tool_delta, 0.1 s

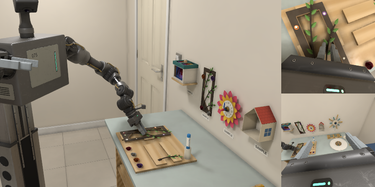R -309 165 719, 96 19 21, 24 -15 -96, 110. L 22 730 1398, 54 82 -17, -29 0 -96, 17. Base. Camera 770, 0 33 94, 100 0 0

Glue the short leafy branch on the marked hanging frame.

R500500500 L516504483501500498500
